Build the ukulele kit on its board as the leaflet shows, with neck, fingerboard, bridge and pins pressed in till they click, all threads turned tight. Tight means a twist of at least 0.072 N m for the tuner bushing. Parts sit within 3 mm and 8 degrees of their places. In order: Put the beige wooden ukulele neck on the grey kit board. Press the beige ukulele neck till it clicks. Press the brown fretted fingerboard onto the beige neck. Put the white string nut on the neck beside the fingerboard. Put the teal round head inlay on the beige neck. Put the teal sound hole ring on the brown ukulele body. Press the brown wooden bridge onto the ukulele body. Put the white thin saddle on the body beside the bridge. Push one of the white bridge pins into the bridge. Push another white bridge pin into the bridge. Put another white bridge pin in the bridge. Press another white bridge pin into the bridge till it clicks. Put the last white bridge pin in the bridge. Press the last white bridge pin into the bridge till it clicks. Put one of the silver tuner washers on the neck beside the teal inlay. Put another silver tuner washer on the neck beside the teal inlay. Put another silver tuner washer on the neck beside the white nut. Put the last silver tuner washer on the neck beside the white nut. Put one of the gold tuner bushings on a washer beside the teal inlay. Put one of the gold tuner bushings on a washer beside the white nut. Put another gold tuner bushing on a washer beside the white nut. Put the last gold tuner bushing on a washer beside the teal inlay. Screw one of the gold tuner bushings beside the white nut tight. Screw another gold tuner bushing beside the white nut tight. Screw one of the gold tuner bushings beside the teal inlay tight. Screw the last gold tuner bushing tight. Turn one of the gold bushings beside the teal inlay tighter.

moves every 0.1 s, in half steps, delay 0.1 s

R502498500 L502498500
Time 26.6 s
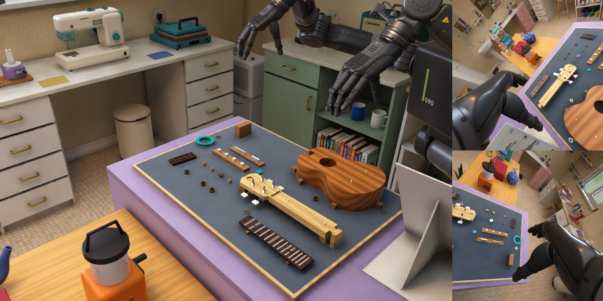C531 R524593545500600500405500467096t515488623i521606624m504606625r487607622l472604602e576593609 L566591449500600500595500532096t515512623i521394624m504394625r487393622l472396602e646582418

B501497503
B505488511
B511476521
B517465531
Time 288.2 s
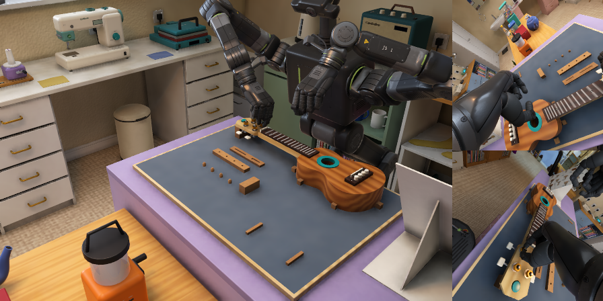C531 R526651546500600500561500420002t516534624i516557626m507545562r490543556l478542551e488577632 L552623501499600500577500564010t517471606i517435608m506457574r490460566l479461559e641596490

R498496498t501499500i500502500
R498494498500496500500t501501500i500500499
R498494500500480500500t500501500i500500499
R498494504500460500500t500497499i499504500
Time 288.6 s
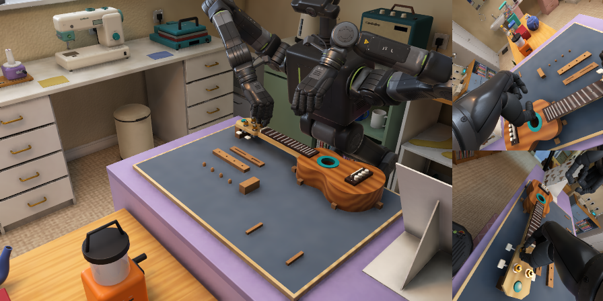C531 R526650546500600500560500420004t517532625i516558625m507545562r490543556l478542551e487578632 L552623500499600500577500564010t517471606i517435608m506457574r490460566l479461559e641596490

R498496502500434500500t499494499i499507500m500500502r500499502l500499501
R498496500500414500500t498496500m500499507r500498506l501498505
R498498498502394500500m500499505r500499505l500498504
R498500498502380500500m500499507r500499503l501498506
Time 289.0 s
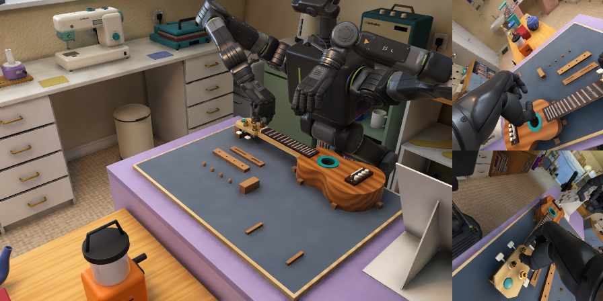C531 R526649547500600500590500456011t516528624i515565625m507544567r490541559l478540554e481591624 L551623500499600500577500564010t517471606i517435608m506457574r490460566l479461559e641596490

R500504498502370500500m500500505r500498504
R500504500500368500500m499500505l501499504
R498504500500368500500r500499503
R498502498502370502500m500500502r500500502e560506413
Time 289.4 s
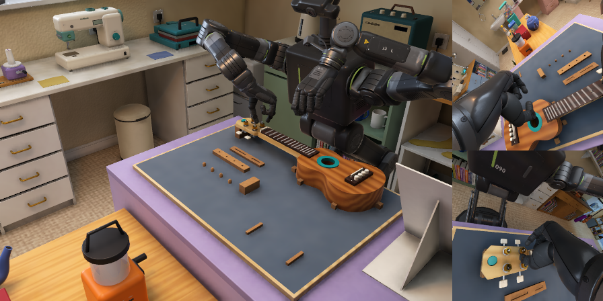C531 R526649547500600499592500539011t515528625i515565625m506544573r490539564l479539559e486601604 L552623500499600500577500564010t517471606i517435608m506457574r490460566l479461559e641596490

R498502498502370502500m500500501e564490425
R498502498502370504500r500501501e569466444
R496502498500370502500e578430464
R496502498500370502500e577414484
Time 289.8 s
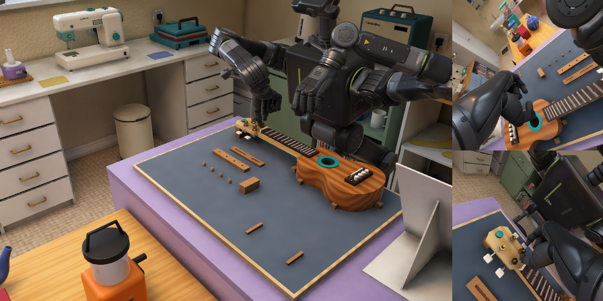C531 R526649547501600499539500592011t515528625i515565625m506543574r490540566l479539559e495600593 L552623500499600500577500564010t517471606i517435608m506457574r490460566l479461559e641596490

R496502498500370502500e556428501
R496504498500370502500
R494504498500370502500e505466522
R494502498500370502500
